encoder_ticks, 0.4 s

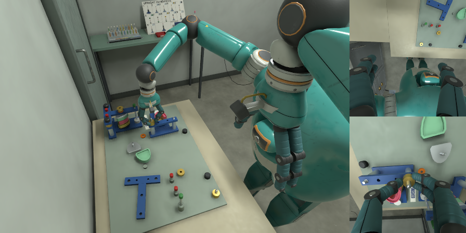R joints 115 83 -105 104 104 -72 40, 479 -326 107, 0 0 -100, 100 0 0, 18, tips 0 -18 145, 12 17 146, -12 18 146. L joints 128 66 -54 106 -51 115 -7, 343 146 405, 0 0 -100, 0 -100 0, 126, tips 0 75 145, 12 -74 147, -12 -74 147. Torso joints 443. Base. Camera 565 336 707, -21 -72 -66, -95 30 -2
3361,2994,857,3234,3232,1231,2504,18,0,-18,145,12,17,146,-12,18,146,3504,2796,1429,3257,1466,3359,1972,126,0,75,145,12,-74,147,-12,-74,147,443,0,0,2048

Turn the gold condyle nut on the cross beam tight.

3376,2987,831,3230,3240,1245,3130,3,0,-6,141,12,8,143,-12,9,143,3503,2795,1428,3257,1465,3359,1972,126,0,75,145,12,-74,147,-12,-74,147,444,0,0,2048
